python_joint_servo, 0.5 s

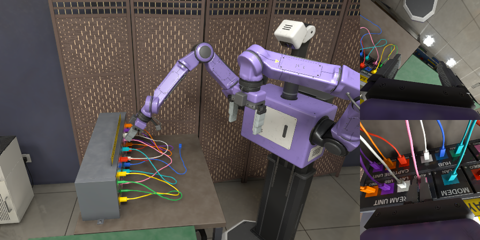R joints 151 27 -9 102 -67 -24 74, 582 -466 148, 50 -29 -81, 50 87 0, 8. L joints 151 23 65 88 5 -120 97, 414 78 410, 0 0 -100, 0 100 0, 94. Torso joints 750. Camera 1051 576 821, -53 -71 -46, -81 59 1
right.servo_j([2.636, 0.464, -0.153, 1.779, -1.177, -0.416, 1.300])
right.gripper.move(0.008)
left.servo_j([2.631, 0.407, 1.129, 1.537, 0.081, -2.101, 1.686])
left.gripper.move(0.094)
torso.move(0.750)

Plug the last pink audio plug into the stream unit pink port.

right.servo_j([2.583, 0.491, -0.127, 1.724, -1.266, -0.410, 1.361])
right.gripper.move(0.000)
left.servo_j([2.630, 0.408, 1.130, 1.540, 0.079, -2.098, 1.685])
